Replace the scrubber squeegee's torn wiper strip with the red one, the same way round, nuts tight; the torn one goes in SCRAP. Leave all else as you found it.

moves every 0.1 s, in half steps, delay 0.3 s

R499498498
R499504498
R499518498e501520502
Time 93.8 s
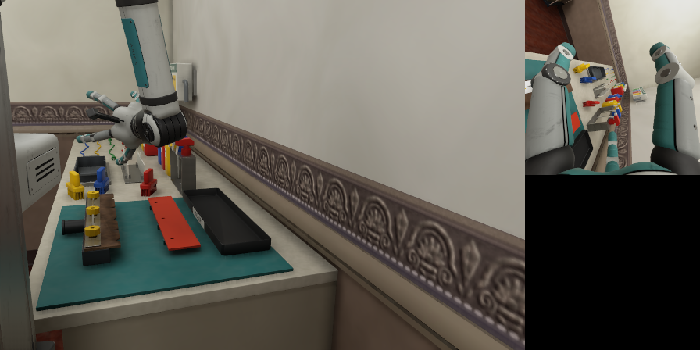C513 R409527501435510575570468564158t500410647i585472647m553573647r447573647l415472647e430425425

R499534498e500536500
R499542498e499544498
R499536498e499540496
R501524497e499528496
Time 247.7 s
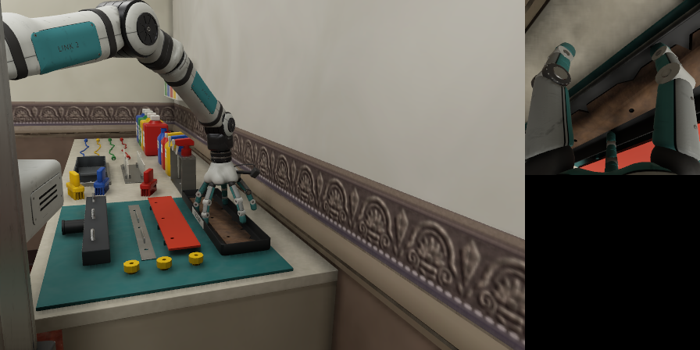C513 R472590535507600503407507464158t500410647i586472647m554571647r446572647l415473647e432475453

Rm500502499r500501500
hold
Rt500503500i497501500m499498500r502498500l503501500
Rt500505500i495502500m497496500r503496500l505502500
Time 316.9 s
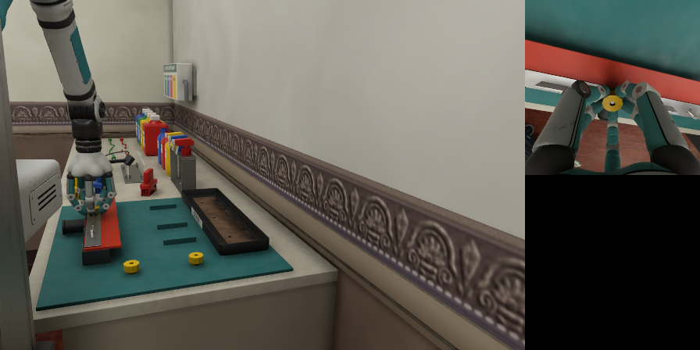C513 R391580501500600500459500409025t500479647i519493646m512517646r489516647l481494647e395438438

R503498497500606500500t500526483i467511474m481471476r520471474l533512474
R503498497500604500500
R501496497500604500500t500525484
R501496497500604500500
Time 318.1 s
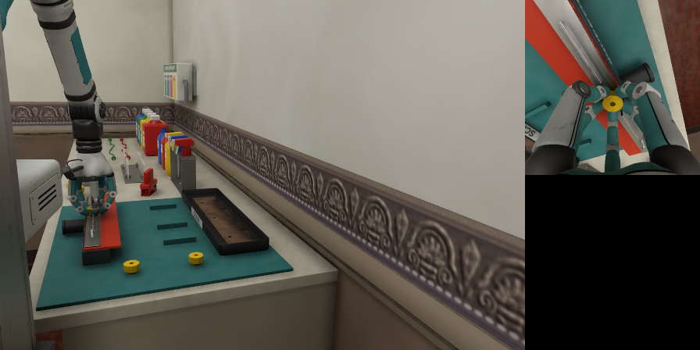C513 R391581501500600500469500595024t500480646i519494646m511517646r489516646l482494646e395438438

R501498497500604500500
R499498498500606500500m481471476r518469474l532510475
R499496498500590500500t500521488i473513480m482477482r512471480l528506481
R501496497500550500500i476517481m480481483r508470480l529500482
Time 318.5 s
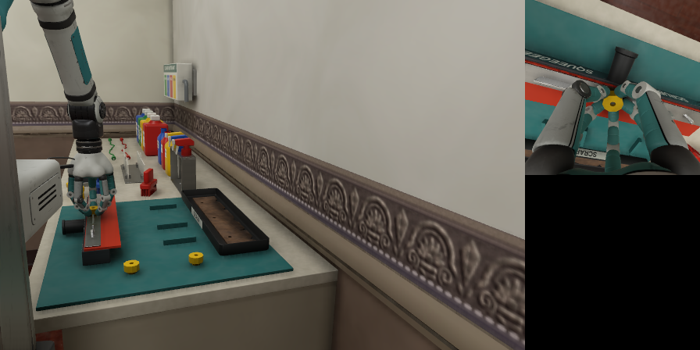C513 R391581501500600500543500590024t500480646i518492646m514515646r492518646l481497646e395438438

Rt500522486i474520478m476480480r508466477l532498479
Rt500525484i471521475m474478477r509464474l535498476
Ri471522475m474478477r509463474l535498476
R501496497500518500500m474478477r509463474l535498476
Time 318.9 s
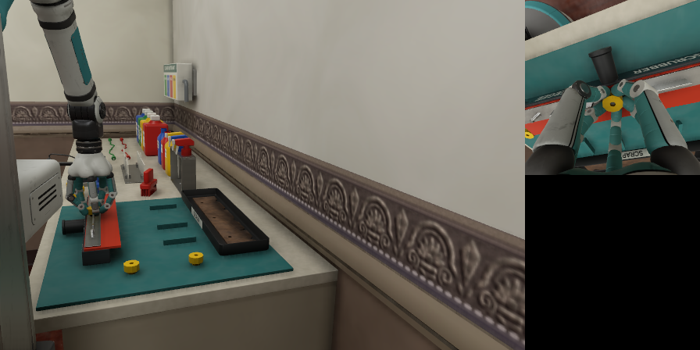C513 R391581501500600500576500565024t500480646i517488646m516512645r495519646l481500646e395438438

R501496497500558500500i472523474m474478477l535497475
R501496497500592500500i472523474m474478477r508463473l536497475
R501496497500608500500
R501496497500602500500t501525484i472525474m473479477r508462473l536496475
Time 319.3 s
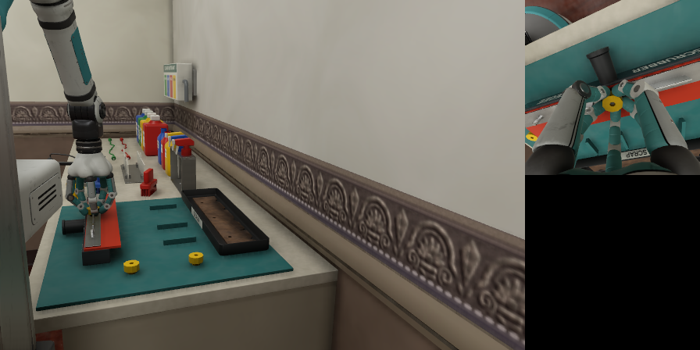C513 R391581501500600500586500551023t500480646i517489646m515513645r493518646l481498646e395438438

R501496497500562500500t501525484i473526474r507462473l537495474
R501496497501524502500
Rt501525484i473527474m472480477r506461473l537493474
hold
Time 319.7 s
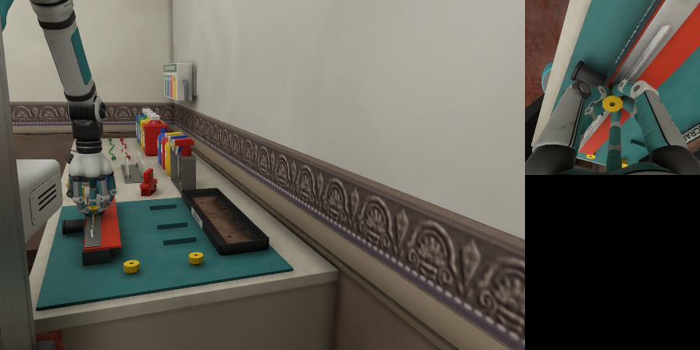C513 R391581501500600500600500490023t500480646i517489646m515513645r493518646l481498646e395438438

R499496498500514500500t501525484i474529473m471481477r505460472l538492474
R499496498500552500500
R501496497500584500500t501525484i474529473r505459472l538491473
R501496497500566500500
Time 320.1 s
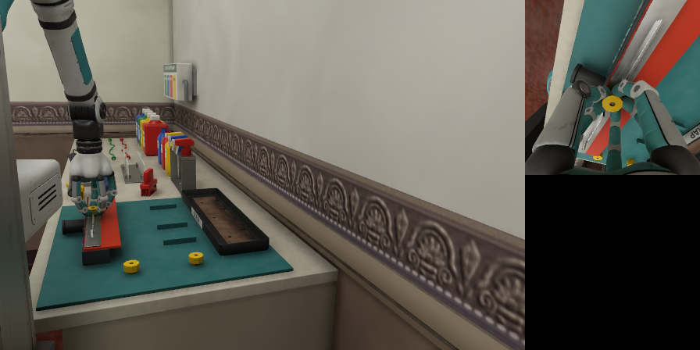C513 R391581501500600500599500486023t500480646i517490646m514513645r493518646l481497646e395438438

R501496497500530500500t501525484i474530473m471482478r504459472l538491473
hold
hold
Rt501519489i478524480m478483483r505466479l532498479
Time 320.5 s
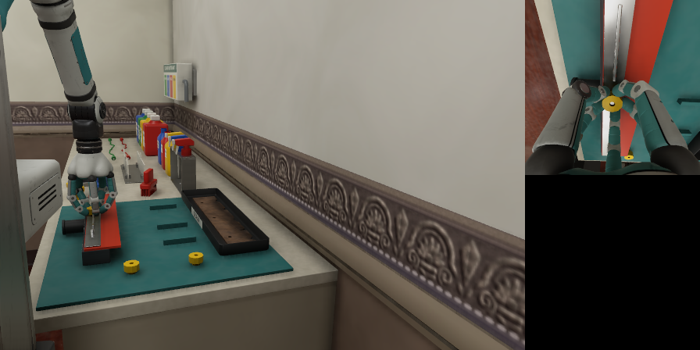C513 R391581501500600500587500450023t500480646i517490646m514513645r493518646l481495646e395438438

Rt500507497i492506495m492495496r504489495l511500495
Rt500499500i501500500m500501500r499500500l500501500
Rr499500500l499499500
Rm499501500r498500500
Rt500500499i500502499m499501499l500498499
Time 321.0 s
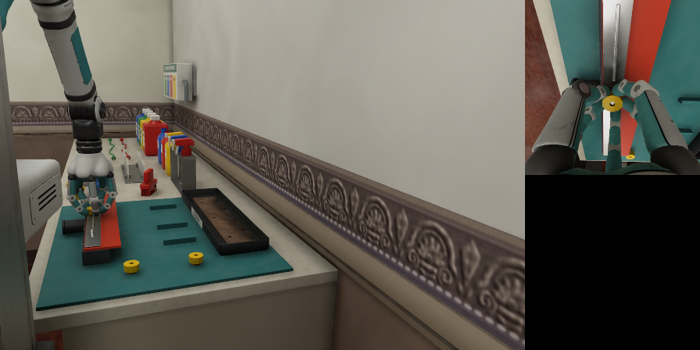C513 R391581501500600500586500450026t500479647i518488646m516514646r494520647l480496646e395438438

Rt500498499i502501499m500502499r497501499l498498499
Rt500493500i507501500m502506500r492504500l494496500
Rt500493500i509502500m502508500r491505499l493496500
Rt500496501i507502501m501506501r491504500l495497501
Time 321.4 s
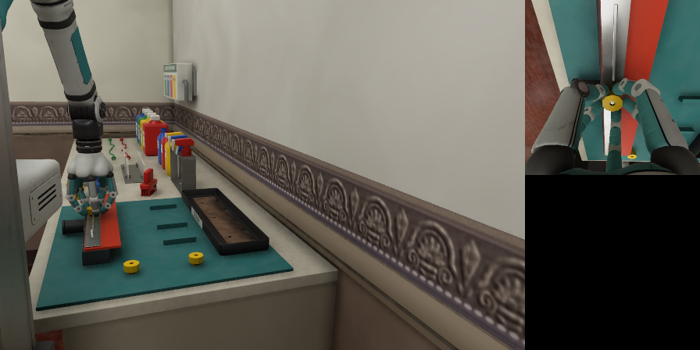C513 R391581501500600500586500448029t500477646i519488646m516515646r492521647l478495646e395438438

R501500497i503502501r491503501l498499500
Rr491503502
Rr491503503
Rr490503503
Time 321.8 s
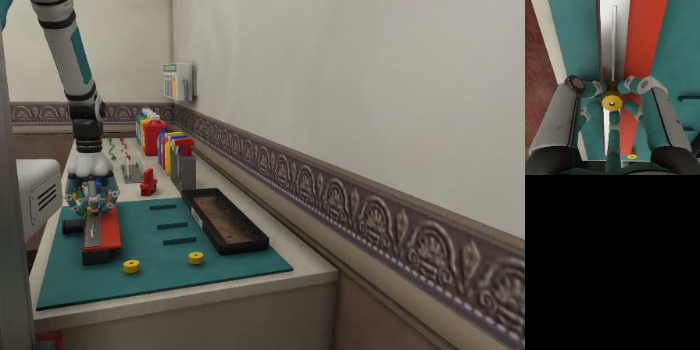C513 R391580501500600500585500448040t500471647i527491647m517523646r487522644l473491646e395438438

hold
R502496495r491504504
R511472489504494500500r492505504
R528446478512484497500r493506504
R563448458523466493500r498504502
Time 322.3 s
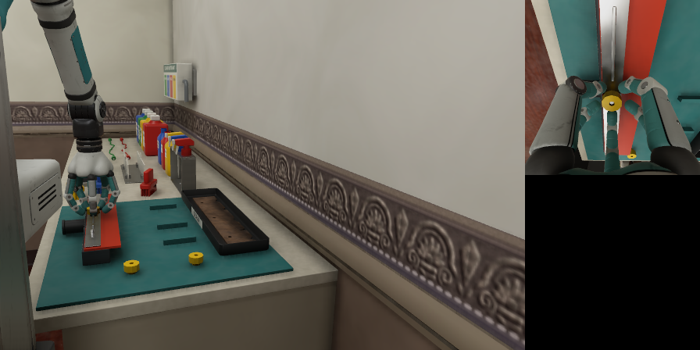C513 R391580501500600500585500448040t500471647i527491647m517523646r482521645l473491646e395438437

R592468440532450489500r505499499
R600484437529446486500r506497498
R593488442519448484500r505497498
R592494445510448481500r503498499
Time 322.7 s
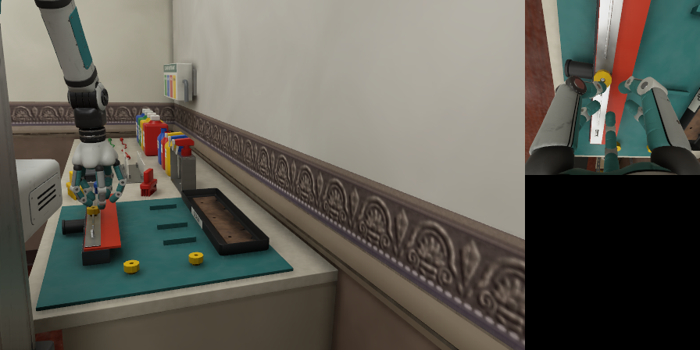C513 R400572496502599512593502464046t500471647i527491647m517523646r477526649l473491646e398430428

R599496440503446480500
R603498438496444478500
R603502440489444478500
R600510442486446482500
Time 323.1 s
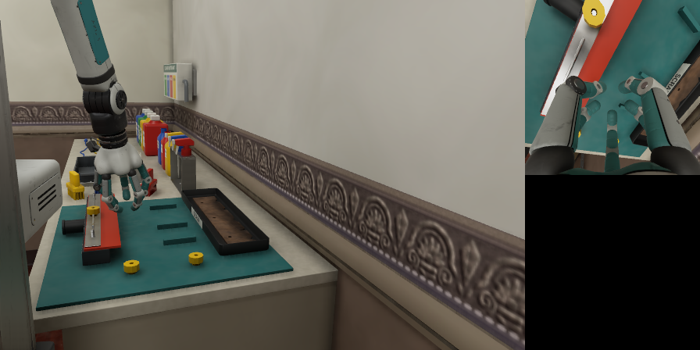C513 R424569482506596527599492508041t500471647i527491647m517523646r483523647l473491646e407422414

R593518446482450488500
R584526452479454495500
R578532459475458501500
R573536461474460504500
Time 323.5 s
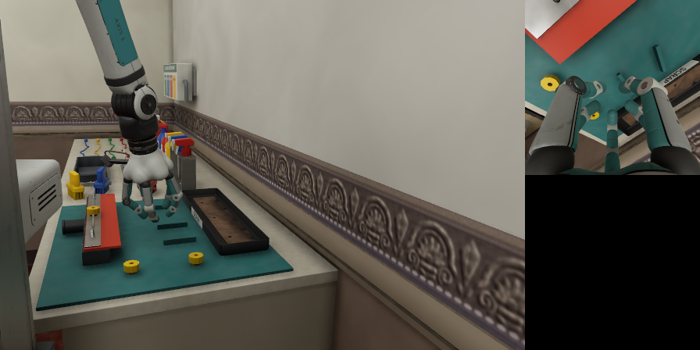C513 R444571470508597521587482546041t500471647i527491647m517523646r483523647l473491646e416422411

R567536463476462505500
R554530468481468505500
R533516481488482503500
R513506490496492500500
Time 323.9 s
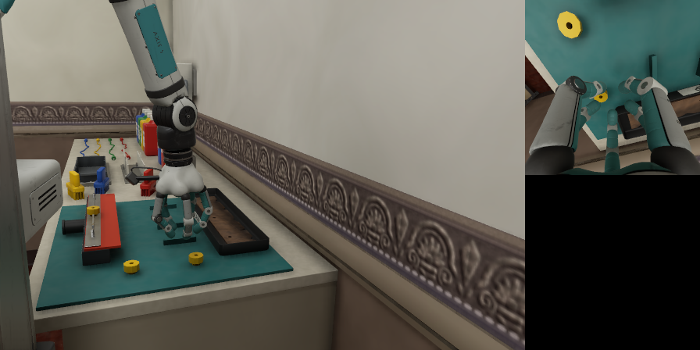C513 R458578462502600507572493569041t500471647i527491647m517523646r483523647l473491646e425427415

hold
hold
hold
hold
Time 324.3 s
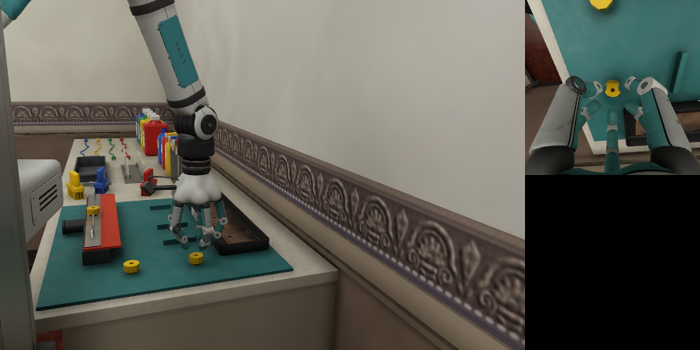C513 R464582458500600500563500578041t500471647i527491647m517523646r483523647l473491646e432431418

hold
hold
R497498499
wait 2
R499518498
R499538498
